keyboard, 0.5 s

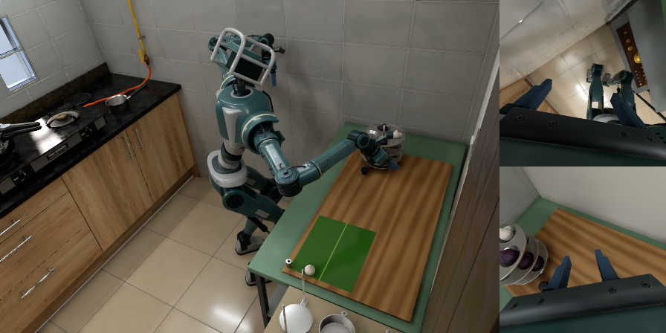R 441 949 1156, 70 71 13, 19 0 -98, 45. L 4 876 1861, 0 100 0, 28 0 -96, 110. Base. Camera 1143, -7 61 79, 99 12 0

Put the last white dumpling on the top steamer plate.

R> a81 f15 s95 e27
